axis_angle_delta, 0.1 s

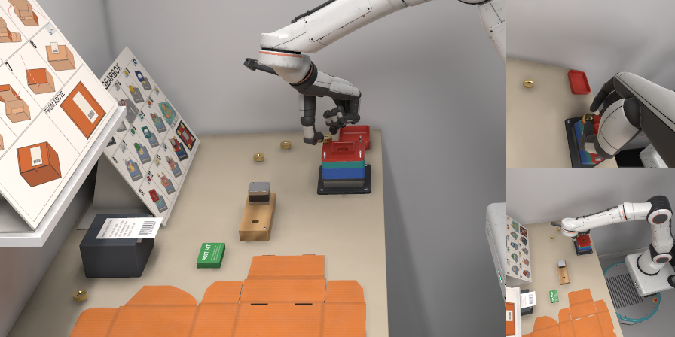R 507 -283 886, -3 -2 -100, -64 -77 4, 14, tips 24 42 155, 25 91 157, 9 62 104, -14 57 93, -31 57 81. Base. Camera 423 1434 1677, 13 -89 -44, -99 -11 -9

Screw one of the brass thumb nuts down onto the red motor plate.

position: 0.0 -0.1 0.1; rotation: -0.02 -0.01 1.00 25.5; gripper: 1.3; thumb: 0.0 0.0 0.0; index: 0.0 -0.1 0.0; middle: 0.0 0.0 0.1; ring: 0.0 0.0 0.0; little: 0.1 0.0 0.1
base: 0.0 0.0 0.0
